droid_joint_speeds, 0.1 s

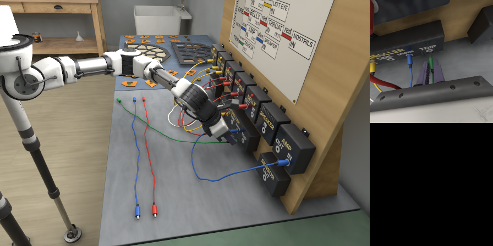R joints -37 85 89 103 -48 -76 -69, 871 -123 59, 64 1 -77, 0 -100 -1, 12. Torso joints 623. Base. Camera 574 -711 574, 18 79 -58, 98 -19 5

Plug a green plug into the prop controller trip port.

[0.08, -0.01, -0.03, -0.18, -0.01, 0.05, 0.09, 1.00, 0.000, 0.000, 0.000, 0.00]
